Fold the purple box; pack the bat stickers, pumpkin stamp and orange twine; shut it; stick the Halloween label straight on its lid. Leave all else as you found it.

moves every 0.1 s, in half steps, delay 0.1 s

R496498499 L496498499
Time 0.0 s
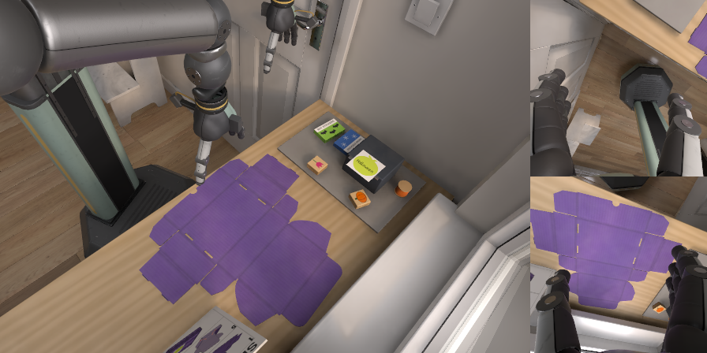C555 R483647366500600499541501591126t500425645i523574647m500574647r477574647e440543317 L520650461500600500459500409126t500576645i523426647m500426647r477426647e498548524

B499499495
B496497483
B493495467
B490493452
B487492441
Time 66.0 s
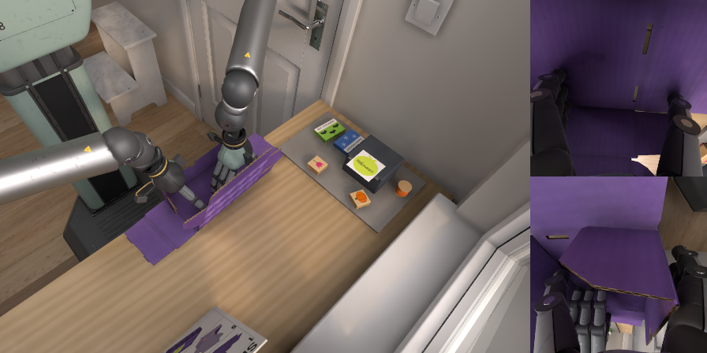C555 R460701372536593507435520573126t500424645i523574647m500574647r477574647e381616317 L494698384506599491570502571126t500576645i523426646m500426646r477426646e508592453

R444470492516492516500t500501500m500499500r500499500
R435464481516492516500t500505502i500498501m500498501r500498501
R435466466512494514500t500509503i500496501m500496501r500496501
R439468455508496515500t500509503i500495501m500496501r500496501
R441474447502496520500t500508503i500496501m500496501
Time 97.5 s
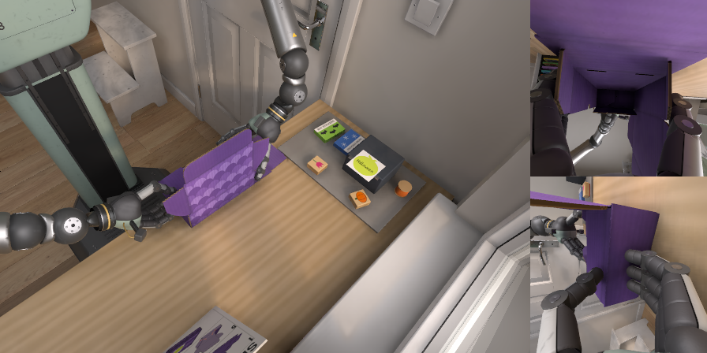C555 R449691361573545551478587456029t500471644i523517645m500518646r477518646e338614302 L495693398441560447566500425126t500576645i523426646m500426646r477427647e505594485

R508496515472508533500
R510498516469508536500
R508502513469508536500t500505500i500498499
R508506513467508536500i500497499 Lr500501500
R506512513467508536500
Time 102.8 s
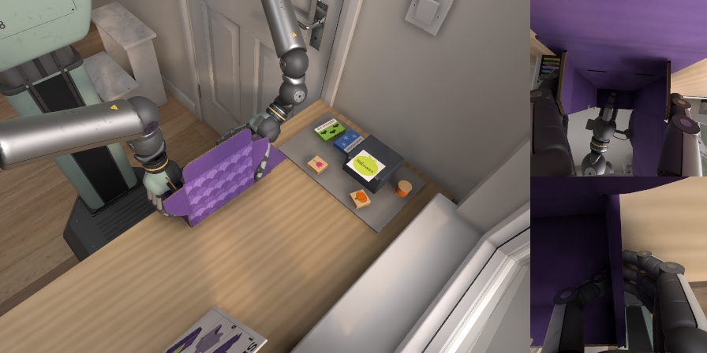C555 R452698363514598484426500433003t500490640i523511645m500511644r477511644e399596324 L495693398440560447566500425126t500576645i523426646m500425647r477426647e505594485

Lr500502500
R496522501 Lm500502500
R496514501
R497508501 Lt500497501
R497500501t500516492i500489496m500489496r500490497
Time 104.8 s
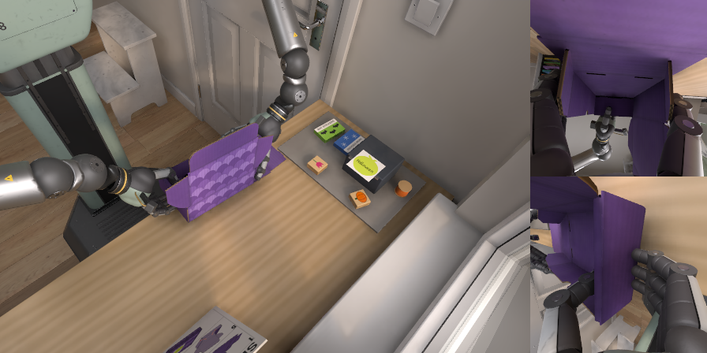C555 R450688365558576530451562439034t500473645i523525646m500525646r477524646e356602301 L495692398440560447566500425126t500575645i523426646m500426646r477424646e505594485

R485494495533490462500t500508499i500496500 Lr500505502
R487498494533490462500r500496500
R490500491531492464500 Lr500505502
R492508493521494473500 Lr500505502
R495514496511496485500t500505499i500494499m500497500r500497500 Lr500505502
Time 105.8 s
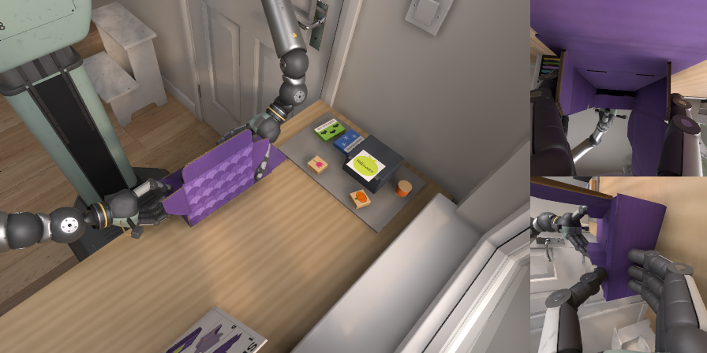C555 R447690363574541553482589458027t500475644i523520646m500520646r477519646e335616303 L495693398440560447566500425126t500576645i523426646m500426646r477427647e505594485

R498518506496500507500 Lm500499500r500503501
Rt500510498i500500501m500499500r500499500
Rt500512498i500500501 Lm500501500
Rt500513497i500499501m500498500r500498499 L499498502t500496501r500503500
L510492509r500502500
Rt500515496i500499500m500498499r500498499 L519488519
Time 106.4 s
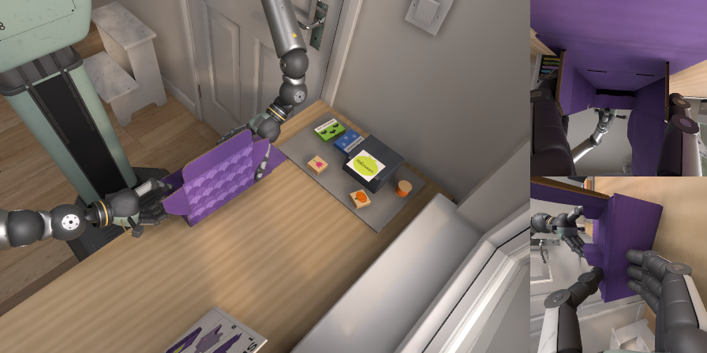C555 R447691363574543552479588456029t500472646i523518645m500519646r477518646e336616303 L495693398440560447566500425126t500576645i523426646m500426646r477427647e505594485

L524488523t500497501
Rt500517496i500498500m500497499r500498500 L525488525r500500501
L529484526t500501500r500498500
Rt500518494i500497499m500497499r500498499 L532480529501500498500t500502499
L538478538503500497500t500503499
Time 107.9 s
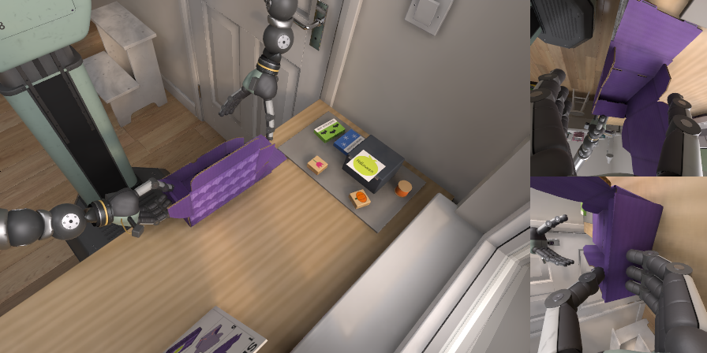C555 R447691363574544552479587456026t500473645i523519645m500517645r477515644e336615303 L499674415472587460584502446126t500576645i523426646m500426646r477427647e495581509

L467490466534446486500e544484424
Rt500528489i500491498m500492498r500495499 L467492460531444489500e550480397
L472498457525442493500e546484385
Rt500529488i500490497m500492497r500494498 L476506452515438501500e533496397
L479512447503434505500e520502418
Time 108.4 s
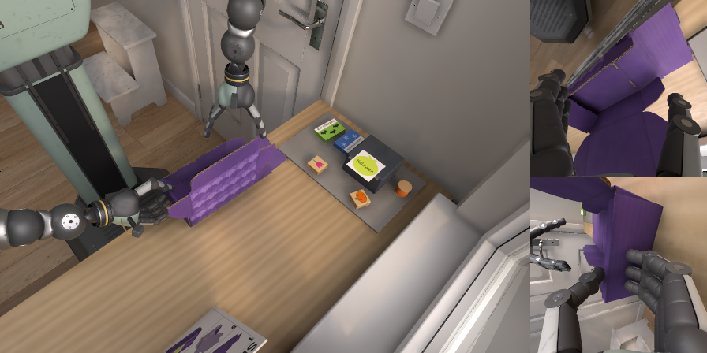C555 R447691363574544552479587456025t500474645i523518645m500516645r477514644e336615303 L490673405498598480600501496126t500576645i523426646m500426646r477427647e505578488

R498516506t500531487i500489497m500491497r500493498 L480514445496434505500
L481516443496434505500
Rt500532486r500493498 L483520444496438507500
L484526446496448505500
Rt500533485i500488496m500493498r500492497 L485538455497470503500
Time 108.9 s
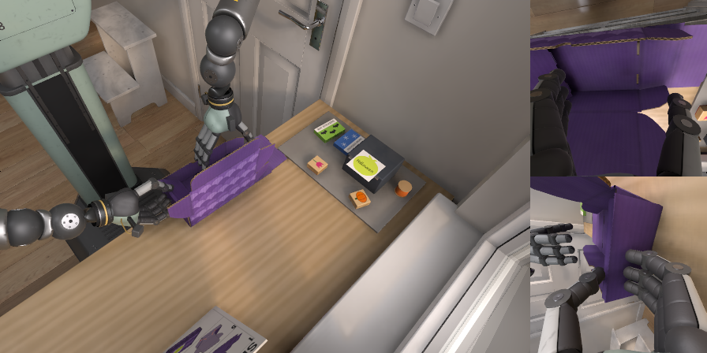C555 R447691363574544552479587456022t500474645i523517645m500514644r477513644e336615303 L485677390505598480584507554126t500576645i523426646m500426646r477427647e509580467

L485550463
L486552470e495524452
L484548472
L483536475
L478530482
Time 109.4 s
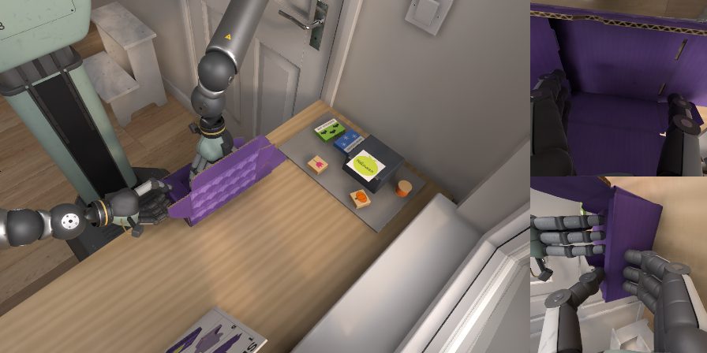C555 R447691363574544552479587456022t500474645i523517645m500514644r477512643e336615303 L481689379507598480576508565126t500576645i523426646m500426646r477427647e508587452

L478522482
L478516482
L478510482500500500500
L480506483i500499500
L489504490
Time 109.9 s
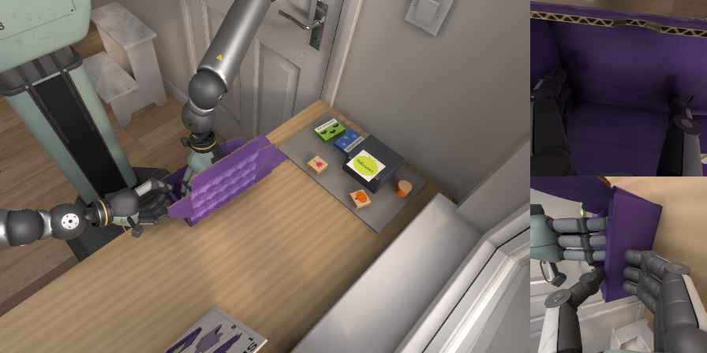C555 R447691363574544552479587456021t500474645i523516645m500514644r477511643e336615303 L475695374506598480576508564126t500576645i523427647m500426646r477427647e506591444

hold
Li500496499m500498500
Li500495498r500498499
Li500494498m500497499
L496500499i500494497r500499499
L493500496i500493497m500496498
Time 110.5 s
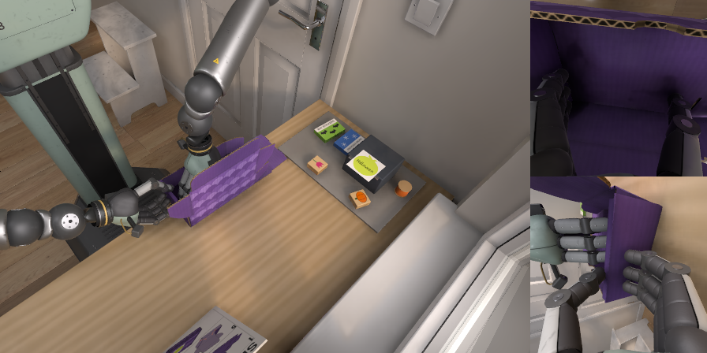C555 R447691363574544551478587456021t500474645i523516644m500514644r477511643e336615303 L474696373506598480576509564126t500576645i523429648m500428648r477427647e506592443

L490500492
L490502492i500491496m500494498r500497499
Li500489496
Li500488495m500492497r500495499
Li500487495m500491497
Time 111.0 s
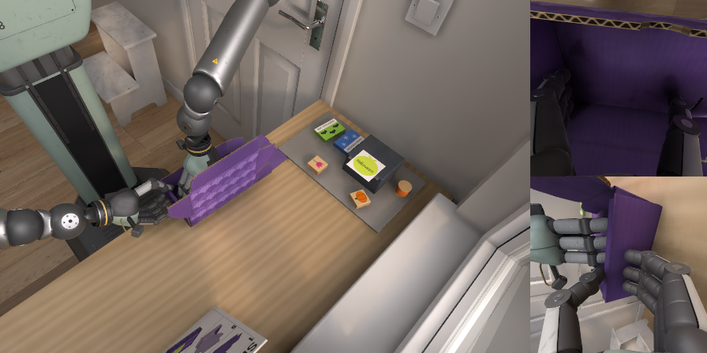C555 R447691363574544551478587456021t500474645i523516644m500514644r477511643e336615303 L473696372506598480576509564126t500576645i523431648m500430648r477429647e506592442

Li500486494m500490496r500494498
Li500485494m500490496
Li500485493m500489495r500494497
Li500484493r500494497
R500514506500498500500 L490498492m500489495r500493497
R500510506503498499500 L490496492i500483492m500489495
R500508506503496497500 L490492492m500488495
R500506506503496497500 Li500483492
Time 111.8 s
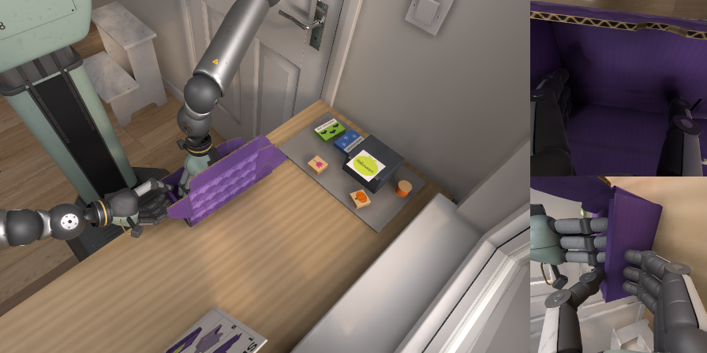C555 R447690363574543552479588457021t500475645i523517645m500514644r477511643e335615303 L474696372506598480576508565126t500576645i523429648m500428647r477426647e506592442

L490492492i500483492m500489495
Rt500525489m500494499r500498500
Rt500517494i500494499m500497500r500500501 Lr500498499
Rt500514496i500495500m500499501r500502502 Lm500492496r500499499
R499514508499498502500t500512496i500497500m500500501r500503502 L493496496
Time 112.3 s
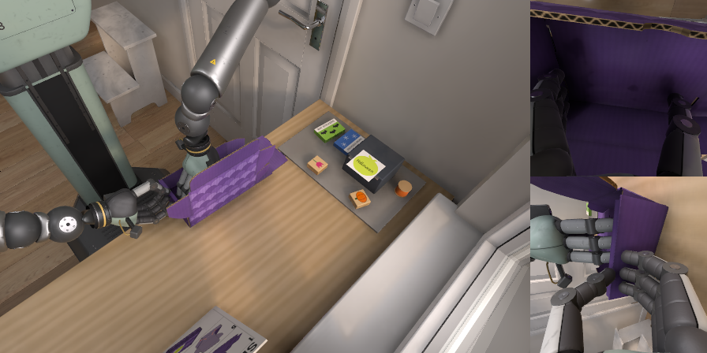C555 R447689363575540553482589459004t500487641i523512643m500509643r477506642e334616303 L473695372507598481576507565126t500576645i523425646m500424646r477424646e506592441

R498506506504496495500t500507498i500500501m500503501r500505502 L495496496i500487493m500493496r500500499
R498496506507494492500t500498502i500505502m500508503r500509503 L496496499r500501500
R499490508500498500500t500490503i500509503m500512503r500513503 L496496499m500494497r500502501
R503488511493502508500t500488503i500509503m500512503 Lm500496498
R503502509493500508500t500489502i500509502m500510501 Li500490495m500497499r500502501
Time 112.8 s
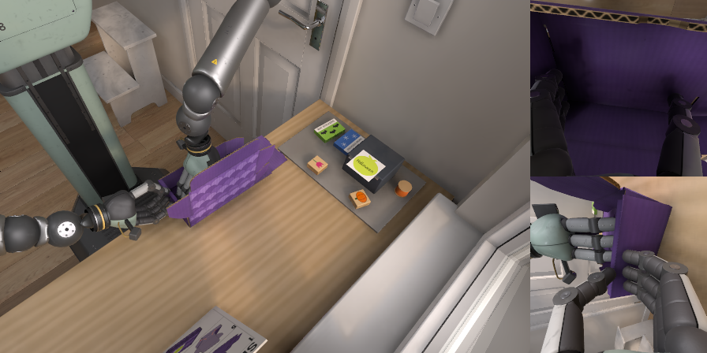C555 R447688363575536555485591461011t500486643i523515645m500514645r477514645e333616303 L474695372507598481576507564126t500576645i523423645m500422644r477424645e506592441

R502516507t500495501i500508502m500505501 Li500491496m500498500
R503522505i500507502m500501500 L495500496i500492496m500499500
R503520505499500502500i500506502m500499500e518506502 L495502496
R502520507 L494504498i500493497m500500501
R502524507t500501500i500502501m500498500 L496506499i500493497
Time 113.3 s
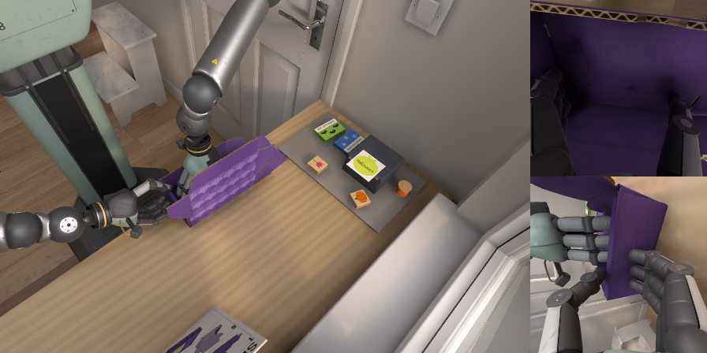C555 R447690363575540553482589458030t500475645i523522646m500523647r477521646e335616303 L473695372507598480576508564126t500576645i523423645m500423645r477426646e506592442

R500524506499498504500t500506498i500499500r500499500 Li500493497m500501500
R500524506t500515496i500495499m500497500r500496499 Li500494497m500498498
R500522506t500525492i500491498m500494499r500491498 Lm500500499
R499518508t500535487i500487497m500491498r500487496 Li500494497m500501500
Rt500538485i500487496m500491498r500487496 Lm500502501
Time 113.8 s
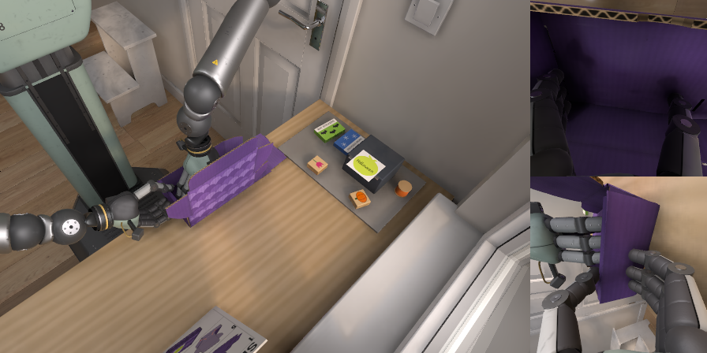C555 R447693363574541553482589458031t500468646i523521646m500517644r477519646e336617304 L473696372506598480576509564126t500576645i523424646m500424646r477426646e506593442

Rt500537485 Li500494498
hold
Rt500535486i500490497m500492498r500489496 Lt500499500
Rt500534487i500491498m500493498r500490497 Li500494497
Rt500533487
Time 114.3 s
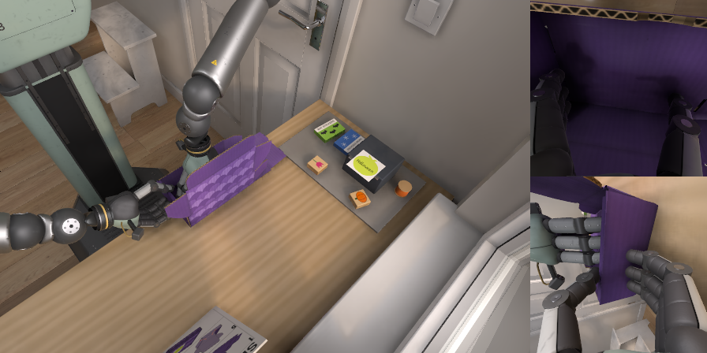C555 R447693363574542553481588457030t500469646i523518645m500516644r477517645e336616303 L473696372506598480576508564126t500576645i523425647m500426647r477426646e506593442

Ri500492498 Li500495497
L500500500t500498501
L510496509
R499514508 L521488519
R499500508499498502500t500532488i500493498r500492497 L533470536i500499500e512472546
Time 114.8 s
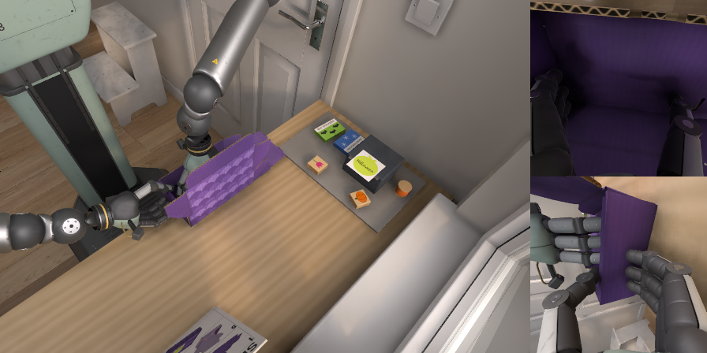C555 R447693363574542553481588457029t500469646i523517645m500516644r477517645e336616303 L474695373507598480576508565126t500575645i523422645m500426647r477426646e506592442

R499486508499500504500t500530490i500495499m500495499r500493498 L537452548i500504502
R499476508499500504500t500525491i500496499m500496499r500493498 L542440553i500505502
R502472507494502506500t500514495i500498499m500496499r500495499 L542442558500504500500
R509476505481506521500t500500499i500499500m500499500r500499500 L544452565504524499500
R515488505468510540500t500491503i500500501m500500501r500500501 L545464569509546497500t500503499
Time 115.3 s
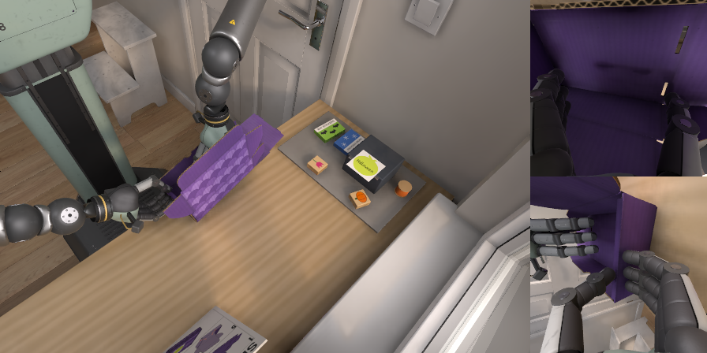C555 R447688364572549550475585453007t500488641i523514644m500513644r477514644e336613302 L485682386506598480578508562126t500573646i523426646m500426647r477426646e509584460

R520490509459512548500t500487504i500504501m500505501r500506501 L548474572510558495500
R519494506457514547500t500491503i500505502m500505502r500505502 L549480570509560497500
R515498505462512540500t500492502i500509502m500509502r500509502 L547482570511562497500
R513500506471510532500t500496501i500506502m500506502r500505501 L543484562512562495500
R509502505474508527500t500494500i500507501m500507501r500507500 L538494546509562497500
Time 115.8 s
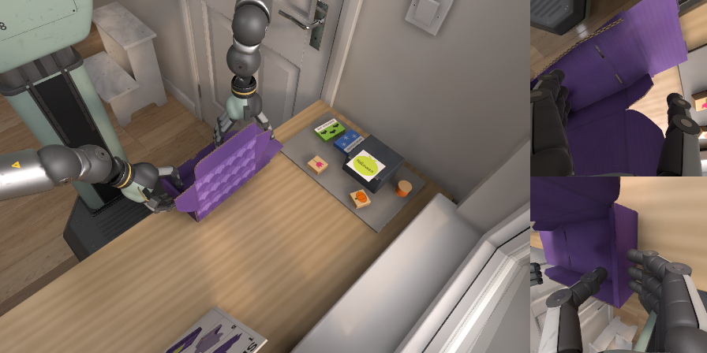C555 R452687365549585520442549435027t500475645i523520646m500520646r477521646e361599301 L498676405500599488599501512126t500575645i523426646m500426647r477426646e507578481

R507506504477506524500t500498500i500503500m500503500r500502500 L532508531509562499500
R506508506479506525500t500495500i500505500m500505500r500505500 L531514523510562501500e503488484
R506508506479508525500t500498500i500502500m500502500r500502500 L529518520510562501500
R508508507478506522500t500495500i500505500m500505500r500505500 L530516516508562501500
R508508509478506522500t500498500i500502500m500502500r500502500 L528520518510562501500
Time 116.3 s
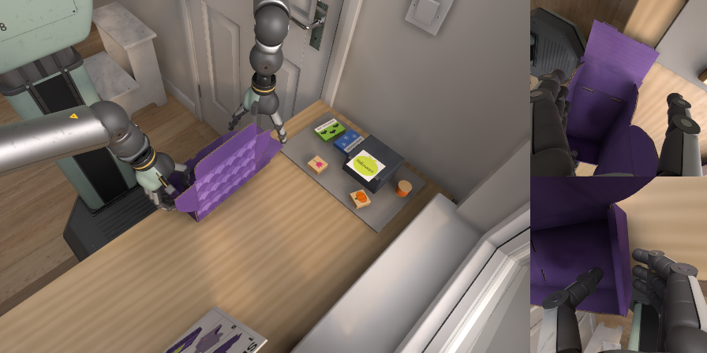C555 R454689366529596500430521432038t500470645i523526647m500526647r477526646e386593313 L508679413496600497589503455126t500575645i523426646m500426647r477426646e507576482

R505508510480506523500t500495500i500505500m500505500r500505500e576482571 L527524513508554501500
R506508508480506523500t500498500i500502500m500502500r500502500e572476576 L525532506506542500500
R506508508480506523500t500495500i500505500m500505500r500505500e570474584 L521548492504524499500
R506510508481506519500t500498500i500502500m500502500r500502500e559482582 L518556483500508500500
R504512506488504511500t500495500i500505500m500505500r500505500e536492556 L510536489
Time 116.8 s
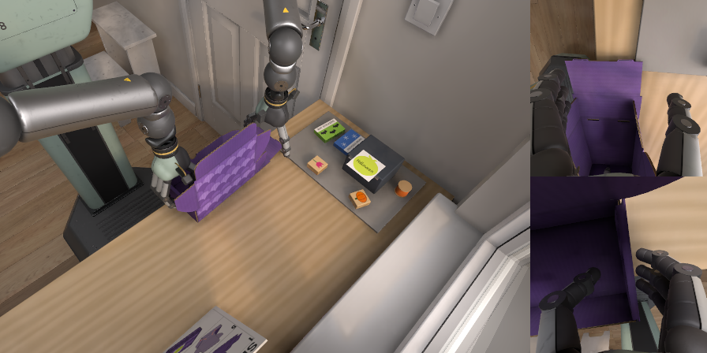C555 R457692368508598480425493435047t500466645i523531647m500531647r477531646e406588332 L515689414495600505566507425126t500575645i523426646m500426647r477426646e508578474

R503512503t500498500i500502500m500502500r500502500
R501512504t500495500i500505500m500505500r500505500 L494498498501500498500
R499512504500500500500t500492500i500507500m500507500r500507500
R499508502t500489500i500510500m500510500r500510500
R499502502t500488500i500511500m500512500r500511500
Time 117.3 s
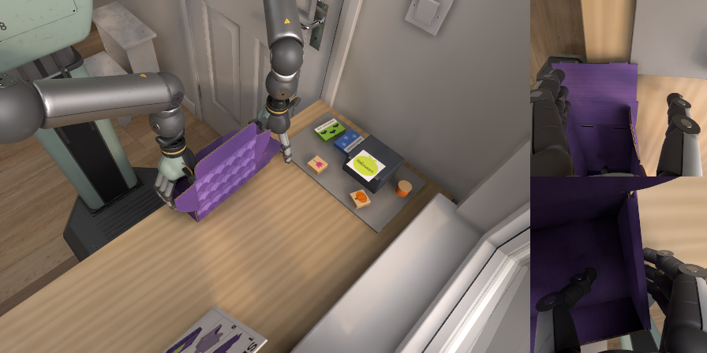C555 R458695369504597477424488436059t500460645i523538647m500537647r477538647e411588340 L516692413495600505566507425126t500575645i523426646m500426647r477426646e509580471

Rt500492500
Ri500505500r500505500
Rm500502500
hold
L498496499
R496498499
hold
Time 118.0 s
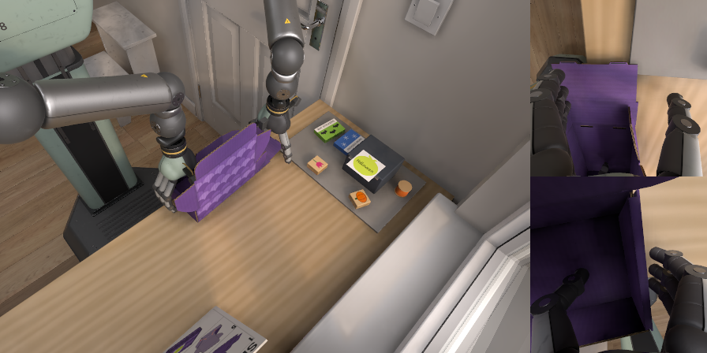C555 R458695369504597477424488436079t500451645i523547647m500547647r477547647e411588340 L516692413495600505566507425126t500575645i523426646m500426647r477426646e509580471

hold
hold
R479496481500496500500
R460496460500490500500
R454498454500490500500
R458500461500492500500
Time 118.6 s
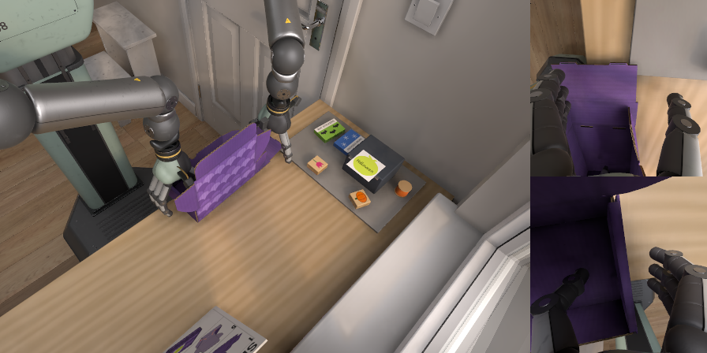C555 R454695365505597477426488433079t500451645i523547647m500547647r477547647e408587335 L517692413495600505566507425126t500575645i523426646m500426647r477426646e509580471

R466498468
R473498474 L496498501498500499500
R476498477 L489500494492498504500
R476498477 L482502490486494510500
R474498477 L478502489484494512500
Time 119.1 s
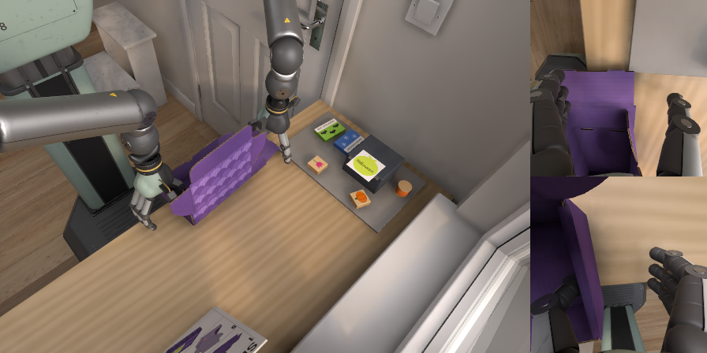C555 R445695356506597477429488431079t500450645i523547647m500547647r477547647e402585326 L515692412494600503566506425126t500575645i523426646m500426647r477426646e509580472

R478500482 L479502487482494511500
R504500508 L479502487482494511500
R531500535 L477502488481494513500
R544500552 L478502489481494513500
R543498550 L482502490484494512500
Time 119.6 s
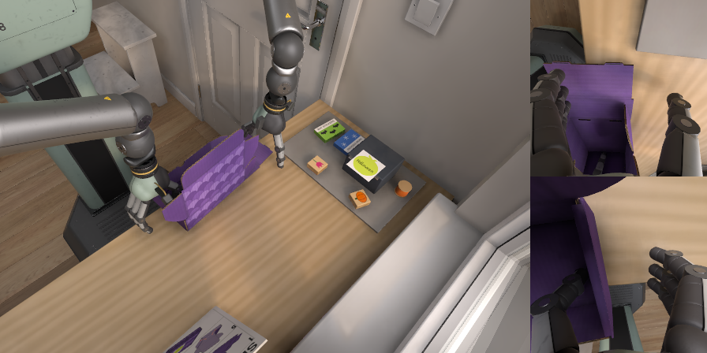C555 R445695356506597477429488431079t500450645i523547647m500547647r477547647e402586326 L510693408483598486570502428126t500575645i523426646m500426647r477426646e507583480

R524498529 L488500492490498505500
hold
L494498498500500500500
hold
hold
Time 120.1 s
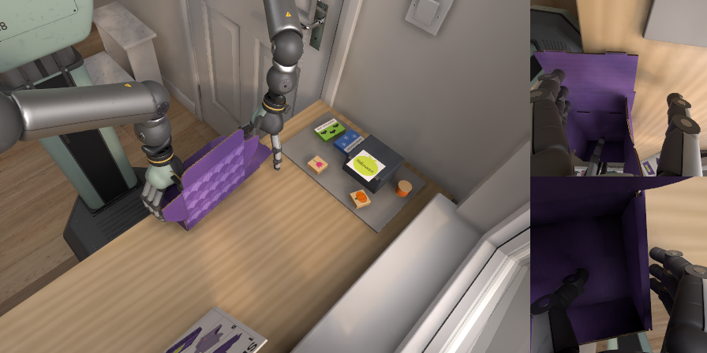C555 R451695363506597477429488431079t500450645i523547647m500547647r477547647e407587332 L507694407479595478571500430126t500575645i523426646m500426647r477426646e506584483

L499498502
R499498502 L499498502
R499498502 L499498502
hold
hold
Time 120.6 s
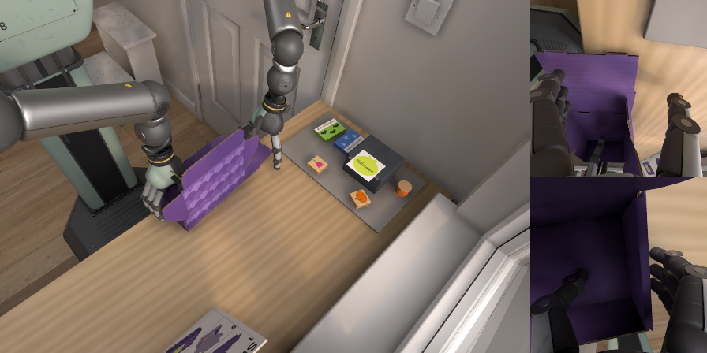C555 R452695363506597477429488431079t500450645i523547647m500547647r477547647e407587333 L508694407478595478571500430126t500575645i523426646m500426647r477426646e506584484

R504506506501496498500 L484500499500498500500
R509514511499492497500 L469502498498496499500
R506518508 L463502496498494499500
R499520504500498500500 L463502498500494500500
R496520501 L455502509
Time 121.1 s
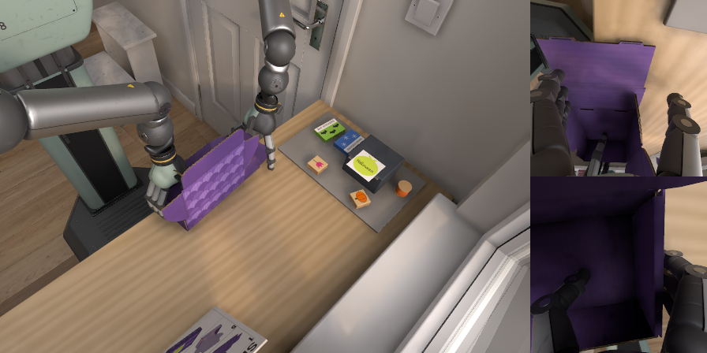C555 R454697364508597477431489428076t500454644i523547647m500547647r477547647e408588334 L502695407479595477574499432126t500575645i523426646m500426647r477426646e506585485

Rt500495501 L446504518e494500519
Rt500494501 L436502521e493500521
Rt500493501 L434500523r500497499e493502523
Rt500492501 L435502513e496506511
Rt500492501 L436504496498498499500r500496499e501506496
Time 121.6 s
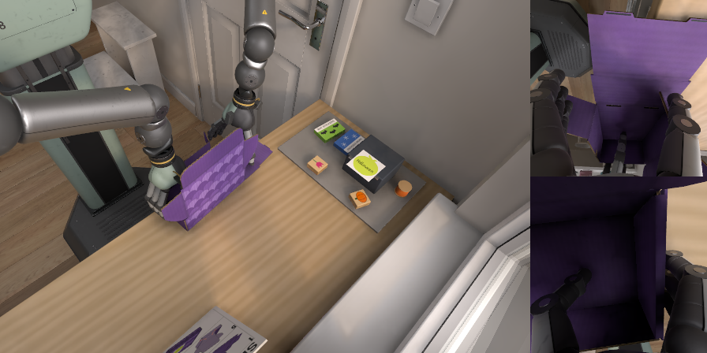C555 R454697364510597479431492428075t500454644i523547647m500547647r477547647e407588332 L487696412480595477574500433126t500576645i523426646m500426647r477428647e504585490

Rt500491501 L440508478496498494500
L445508463492496491500
Rt500490501 L457510452489494488500
Rt500490501 L470512442485494487500
Rt500489501 L487512437485494487500t500499500
